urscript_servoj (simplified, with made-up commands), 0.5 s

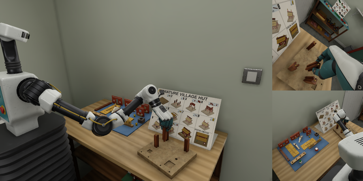R joints 36 42 75 1 -105 72, 446 -626 143, -2 4 -100, -8 -100 -3, 7, tips 15 31 124, 15 61 125, 7 45 64, -10 42 58, -21 41 53. Torso joints 323. Base. Camera -299 -1002 665, 75 57 -33, 59 -80 -5
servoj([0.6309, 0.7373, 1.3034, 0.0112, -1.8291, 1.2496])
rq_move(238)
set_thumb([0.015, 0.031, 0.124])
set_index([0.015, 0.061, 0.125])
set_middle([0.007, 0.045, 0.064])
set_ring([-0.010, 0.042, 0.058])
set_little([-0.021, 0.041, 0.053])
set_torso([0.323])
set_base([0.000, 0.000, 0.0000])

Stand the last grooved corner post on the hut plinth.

servoj([0.5708, 0.9046, 1.1284, 0.1259, -1.6879, 1.3517])
rq_move(255)
set_thumb([0.015, 0.039, 0.122])
set_index([0.016, 0.054, 0.123])
set_middle([0.006, 0.044, 0.064])
set_base([0.000, 0.000, -0.0005])
